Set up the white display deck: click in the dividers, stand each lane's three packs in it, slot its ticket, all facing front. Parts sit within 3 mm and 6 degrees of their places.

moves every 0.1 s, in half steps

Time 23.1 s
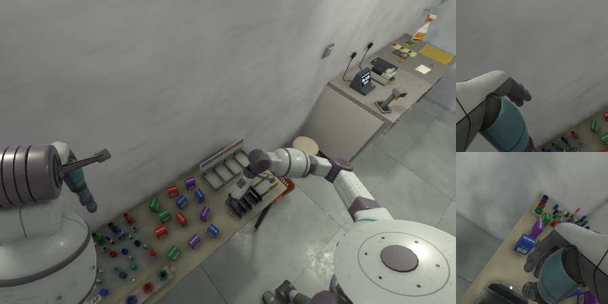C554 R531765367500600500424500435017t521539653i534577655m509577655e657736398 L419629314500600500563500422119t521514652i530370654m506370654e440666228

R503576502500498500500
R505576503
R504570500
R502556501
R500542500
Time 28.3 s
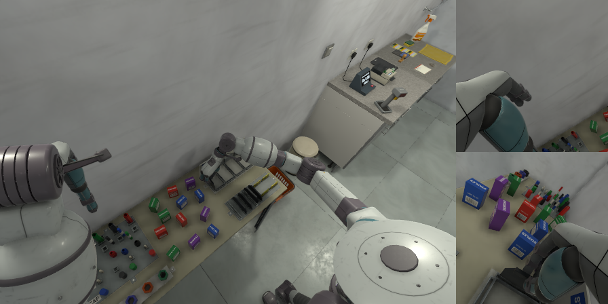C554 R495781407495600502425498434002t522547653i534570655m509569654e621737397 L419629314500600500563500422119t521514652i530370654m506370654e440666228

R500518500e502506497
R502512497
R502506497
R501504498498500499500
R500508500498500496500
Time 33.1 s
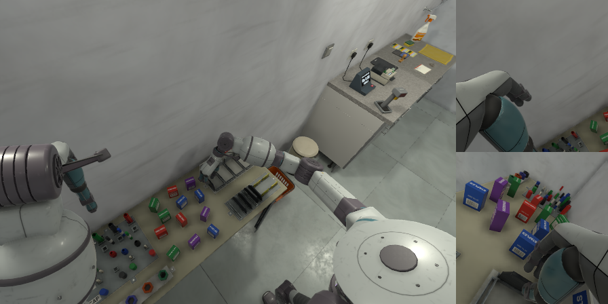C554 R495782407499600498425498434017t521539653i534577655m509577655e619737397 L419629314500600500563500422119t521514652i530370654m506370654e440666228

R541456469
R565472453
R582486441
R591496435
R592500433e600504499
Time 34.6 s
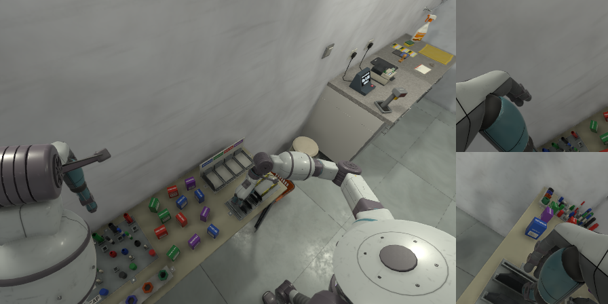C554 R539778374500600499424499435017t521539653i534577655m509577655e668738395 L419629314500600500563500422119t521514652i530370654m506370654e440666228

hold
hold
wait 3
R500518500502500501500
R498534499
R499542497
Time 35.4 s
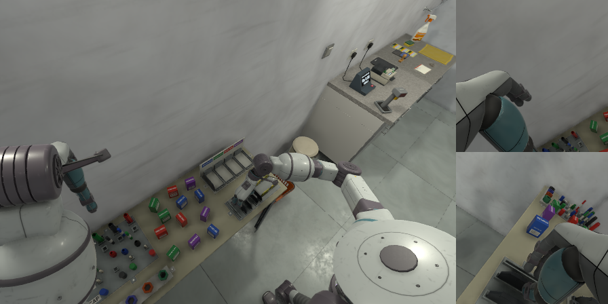C554 R539782374500600500424500435017t521539653i534577655m509577655e668739394 L419629314500600500563500422119t521514652i530370654m506370654e440667228

R500532500
R500520500
hold
hold
R500500500
Rt500501501i500497500m500498500
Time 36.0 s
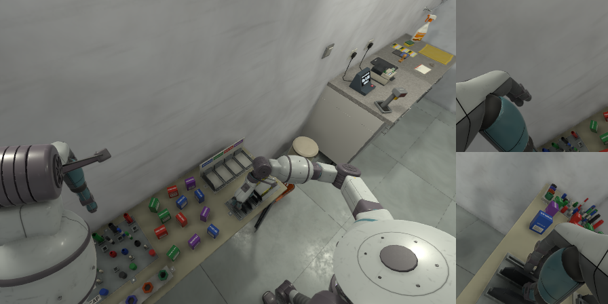C554 R539786374499600500424500435017t521539653i534577655m509577655e668741393 L419629314500600500563500422119t521514652i530370654m506370654e440666228

Rt500504501i500493500m500495500
Rt500505500m500495500
Rt500506500i500493500m500494500
Rt500506500i500493500m500494500
Rt500503500i500498499m500494500
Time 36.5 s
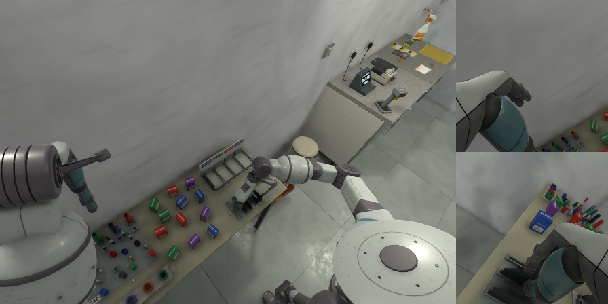C554 R539787374499600500424500435006t521543654i534570656m509571655e668741393 L419629314500600500563500422119t521514652i530370654m506370654e440666228

Ri500496498m500499499
Rt501512496i498493497m499496497
Rt502522492i497488496m499492495
Rt503528489i496485495m499488494
R500498500i497485494
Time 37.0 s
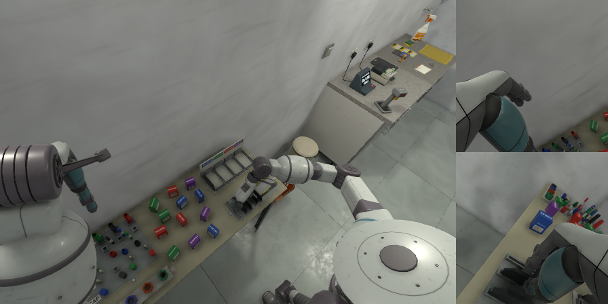C554 R539787374499600500424500435002t521545653i534568655m509569654e668741393 L419629314500600500563500422119t521514652i530370654m506370654e440666228

R500486500i497484494
R500470500e499482509
R499456502
R496448507
R483444527
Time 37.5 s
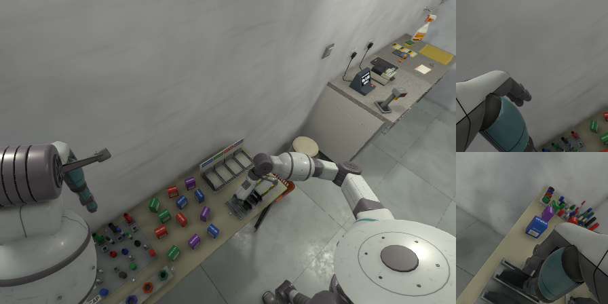C554 R539778375499600500424499435002t521546653i534567655m510569654e668737395 L419629314500600500563500422119t521514652i530370654m506370654e440666228

R467446552
R451464573
R441488586
R437500593
R437500595e425490514
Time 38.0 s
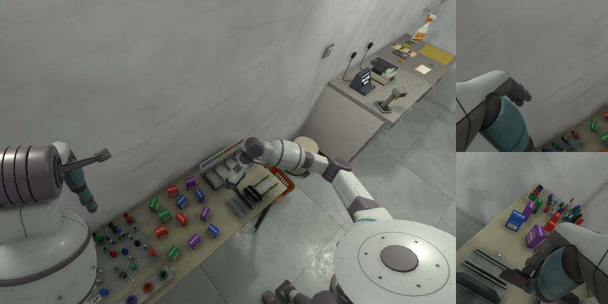C554 R526771393499600499424499435002t521546653i534567655m510569654e653735399 L419629314500600500563500422119t521514652i530370654m506370654e440666228

R438500594e423484513
R441502590503500499500e423484510
R445508583e423486506
R451518573e432490502
R466530550
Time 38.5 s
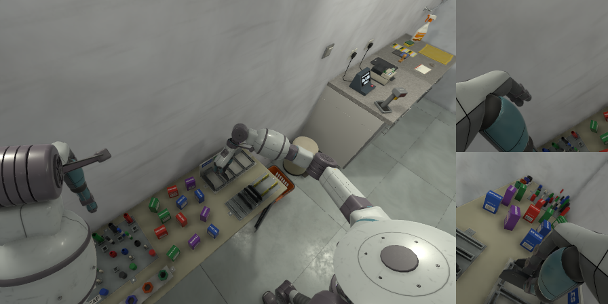C554 R512772416500600499424499434002t521546653i534567655m510569654e633732401 L419629314500600500563500422119t521514652i530370654m506370654e440666228

R485538524
R496528507
R501510503
hold
hold
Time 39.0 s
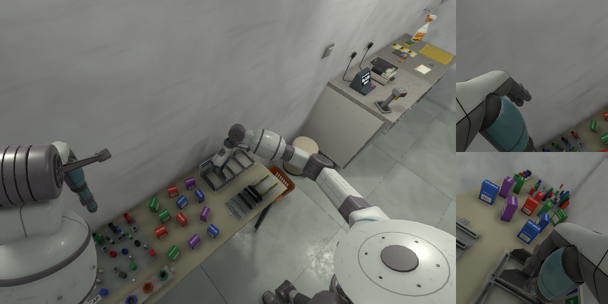C554 R509777419500600500424500435002t521546653i534567655m510569654e630733400 L419629314500600500563500422119t521514652i530370654m506370654e440666228

R502506501502506504500
R503510502503510507500
R506518502503510507500
R504520500503506507500
R503524499
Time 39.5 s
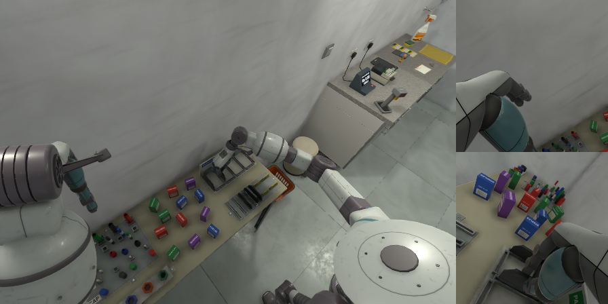C554 R510781419496600502420498439002t521546653i534567655m510569654e635736399 L419629314500600500563500422119t521514652i530370654m506370654e440666228

R501522498
R502512497
R503508495
R501506498498500499500
R499510502495500497500t505526490m498488494
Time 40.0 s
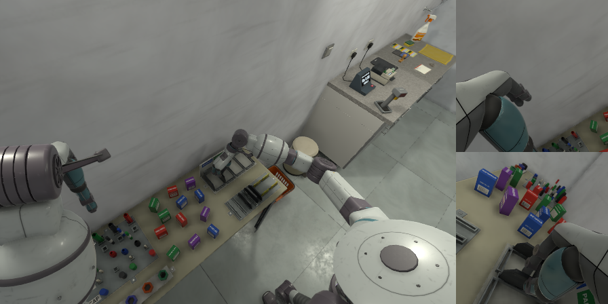C554 R511784419495600502420497440002t521546653i534567655m510569654e636738398 L419629314500600500563500422119t521514652i530370654m506370654e440666228

R498512503493500496500
R496514502496500495500
R496516502498500496500
R499520502
R502526501
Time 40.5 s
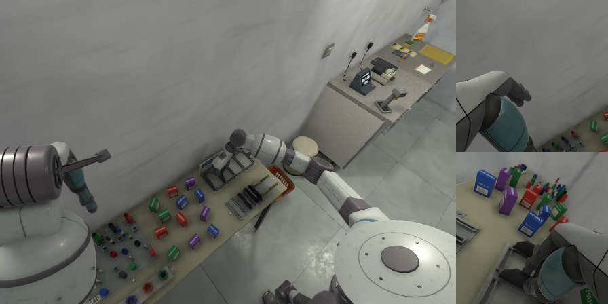C554 R510786419498600499420497440001t521546653i534567655m509569654e632738398 L419629313500600500563500422119t521514652i530370654m506370654e440666228

R502530501
R501532503t503526490
R501528503
R502514501
R502500501
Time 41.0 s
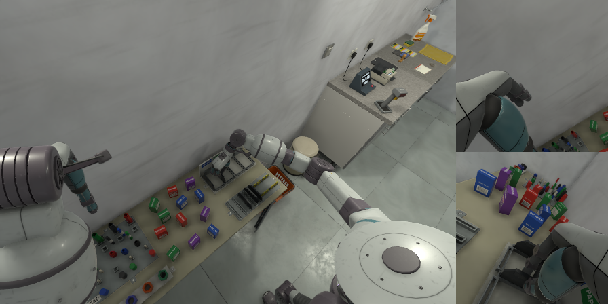C554 R510786419498600499420497440001t521546653i534567655m509568654e632738398 L420629313500600500563500422119t521514652i530370654m506370654e440667228

R502498501
hold
hold
hold
Rt503520493i498489496m499491496
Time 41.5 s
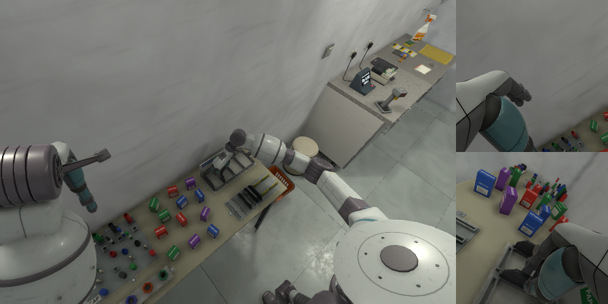C554 R510786419498600498420498440002t521546653i534567655m509569654e632738398 L419629314500600500563500422119t521514652i530370654m506370654e440666228

Rt501507498i499496499m500497499
Rt500499500i500501500m500501500
hold
Rt500499500i500501500
Rm500501500
Rt500497499i499503499m500503499
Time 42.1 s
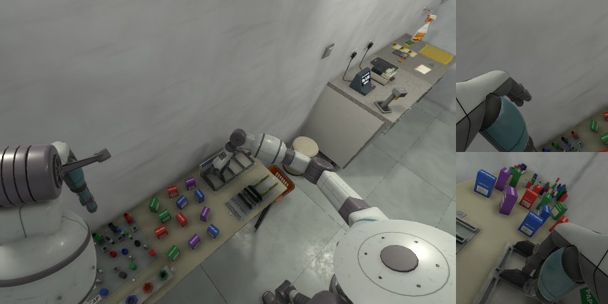C554 R510786420498600499420498440007t521543653i534570656m509571655e632738398 L419629314500600500563500422119t521514652i530370654m506370654e440666228

Rt500494499i500506498m500507499
Rt501494500i500509499
Rt501497501i500507500m500504501
R498498499t501500500i500503500 L500500500
R498482499i500499500m500499500
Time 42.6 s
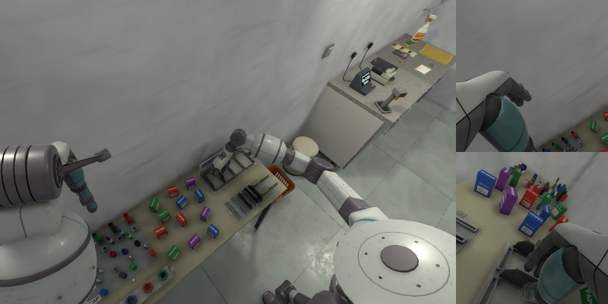C554 R510786419498600499420498440019t521538653i534578654m509578655e632738398 L419629314500600500563500422119t521514652i530370654m506370654e440666228

R502462497t500501500e508482510
R517452485e526480512
R533456466e544486509
R554470444500498500500
R568482430500496500500
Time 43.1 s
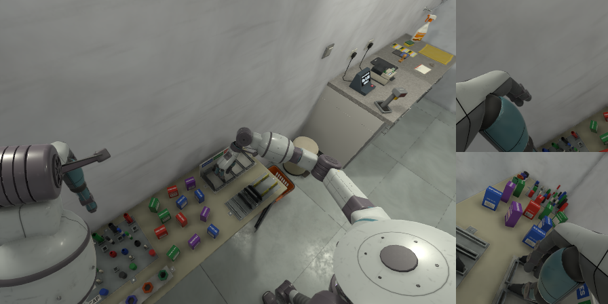C554 R518775411498600500421498439017t521539653i534577655m509577654e641734400 L419629314500600500563500422119t521514652i530370654m506370654e440666228

R576494420498494499500
R576500418498494499500
R575502419498494499500e585498490
R574500421
R570502426498496499500
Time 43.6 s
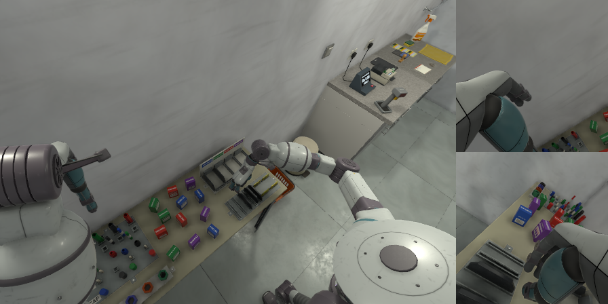C554 R536775392499600500423499436017t521539653i534577655m509577654e664735398 L419629314500600500563500422119t521514652i530370654m506370654e440666228

R563506434498496499500
R548514450
R532522468498498499500
R514518485
hold
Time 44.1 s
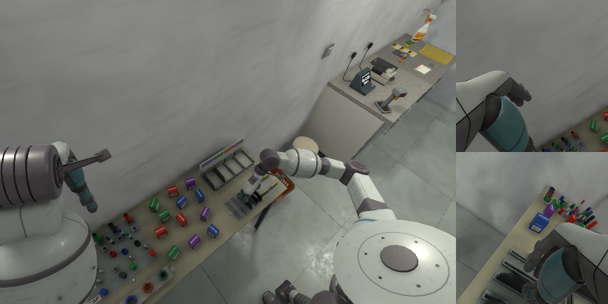C554 R547778381499600500425499434017t521539653i534577655m509577654e676735394 L419629314500600500563500422119t521514652i530370654m506370654e440666228

hold
hold
R498518499498500499500
R497534501
R498540499
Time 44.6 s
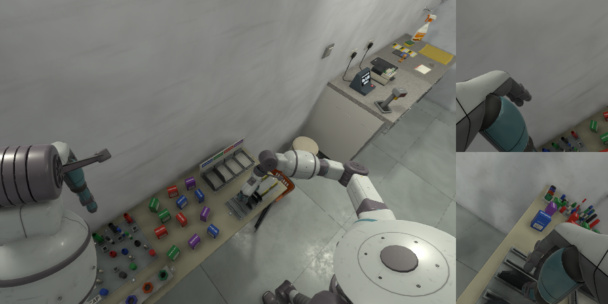C554 R547783381500600499425499434017t521539653i534577655m509577654e675736394 L419629314500600500563500422119t521514652i530370654m506370654e440666228

R498534499
R500520500
R500508500
hold
hold
Rt500502500i500498500m500499500
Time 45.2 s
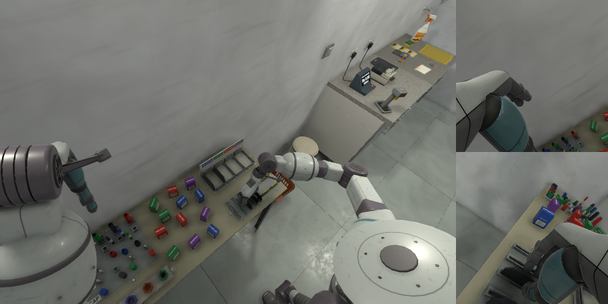C554 R547786381500600499425499434017t521539653i534577655m509577654e675738393 L419629314500600500563500422119t521514652i530370654m506370654e440666228

Rt500505500i500495500m500495500
Rt500505500
Rt500505500i500495500m500495500
Rt500505500i500495500m500495500
Rt500505500i500495500m500495500
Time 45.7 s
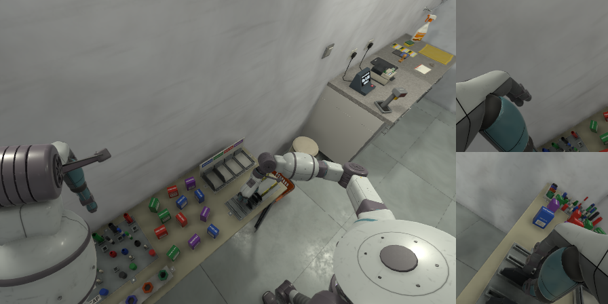C554 R547786381500600499425499434006t521544654i534571655m509571655e675738393 L419629314500600500563500422119t521514652i530370654m506370654e440666228

Rt500502500i499499500m500499500
Rt501511496i498496498m499497498
Rt502521492i498491496m499493495
Rt503526489i498487495m499489494
R500496500t503524490
